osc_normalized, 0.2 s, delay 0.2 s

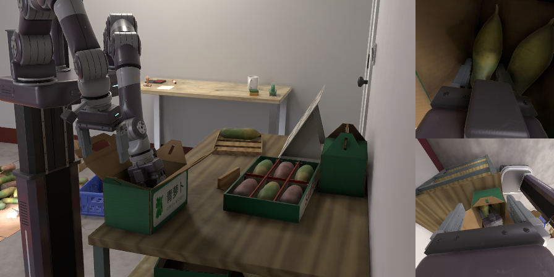R 489 -339 247, -3 17 -98, -98 -18 0, 94. L 478 -123 41, 34 7 -94, -92 -17 -35, 58. Base. Camera 1285 -1143 599, -51 82 -27, 84 53 2

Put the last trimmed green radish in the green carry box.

[0.000, 0.000, 0.000, 0.000, 0.000, 0.000, -1.00, -0.045, 0.001, 0.236, -0.026, 0.164, 0.056, -0.24, 0.000, 0.000, 0.000]
